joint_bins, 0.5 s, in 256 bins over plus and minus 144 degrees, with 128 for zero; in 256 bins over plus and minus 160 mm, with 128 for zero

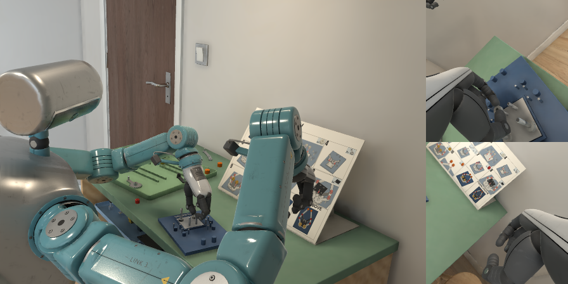R joints 140 83 -81 113 95 -90 23, 490 -392 208, 0 0 -100, 99 15 0, 8, tips 18 30 107, 18 63 108, 6 43 74. L joints 88 11 -53 85 82 -86 -29, 550 -34 36, 0 0 -100, 6 100 0, 3, tips 18 -33 106, 19 -58 108, 7 -45 65. Torso joints 108. Base. Camera -93 -837 574, 62 72 -30, 77 -64 5

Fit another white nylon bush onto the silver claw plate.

128 128 128 128 128 128 128 21 128 128 128 128 128 128 128 128 128 126 128 127 128 127 129 127 1 128 128 128 128 128 128 128 128 128 128 128 128 128
